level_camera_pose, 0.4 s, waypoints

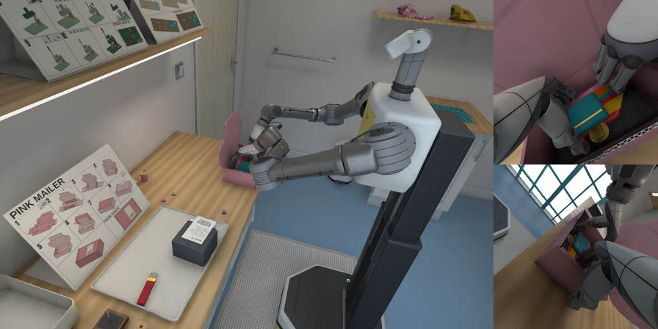R 83 813 1354, -31 95 5, -29 -4 -96, 56, tips 13 15 134, 25 87 135, 6 87 135, -11 87 131. L 50 814 1216, 0 100 0, 96 0 -26, 90, tips 10 2 134, 25 -104 135, 7 -104 135, -11 -104 131. Base. Camera 851, 4 55 83, 100 -7 0
R521703589469595505471496404056t500500500i500500500m500500500r500500500 L512703554500600500596500474090t500500500i500500500m500500500r500500500 B500500500

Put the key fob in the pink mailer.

R521706589470595507471498404057i502499501 L512688553500600500596500474090t501500500
